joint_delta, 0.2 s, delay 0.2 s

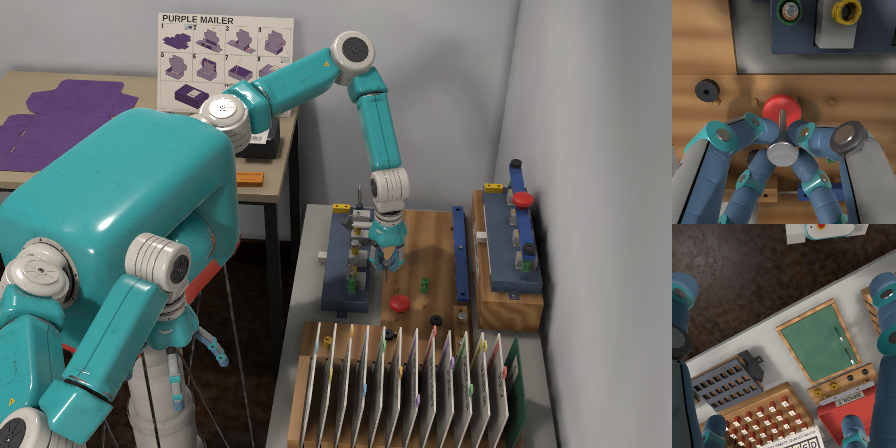R joints 68 64 -27 136 -64 115 -128, 282 -249 401, 0 1 -100, 79 62 0, 126, tips 0 -73 123, 72 0 123, 0 72 123, -72 0 123. L joints 82 85 -113 118 84 -52 26, 355 405 136, 1 0 -100, -92 38 -1, 14, tips 0 13 123, 14 0 123, 0 -15 123, -14 0 122. Torso joints 553. Base. Camera 896 -935 1388, -35 70 -62, 89 45 1

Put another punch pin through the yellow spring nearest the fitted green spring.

R500500500500499500500500 L477634484648412490531486t500490495i486500492m500514493r512500494
